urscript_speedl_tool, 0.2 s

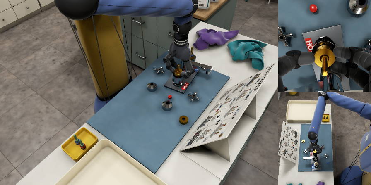R 136 791 830, 0 100 0, -66 0 75, 30, tips 0 -29 158, 15 24 160, -15 23 158. Camera 885, -5 74 67, 100 7 0

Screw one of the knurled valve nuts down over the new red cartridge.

speedl(in_tool([-0.002, 0.002, 0.002, 0.00, -0.01, 1.82]), a=5)
rq_move(230)
set_thumb([0.000, 0.000, 0.000])
set_index([0.000, 0.000, 0.000])
set_middle([0.000, 0.000, 0.000])
